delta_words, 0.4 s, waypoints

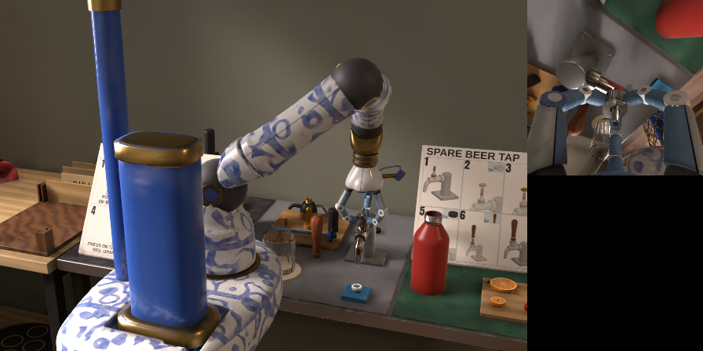R 236 657 1498, 0 100 -1, -33 0 -94, 28, tips 0 -22 132, 19 10 132, -19 12 132. Base. Camera 786, 0 34 94, 100 1 0

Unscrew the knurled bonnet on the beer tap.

R right 0 close 15t500504498i492496496m508497496 B500500500
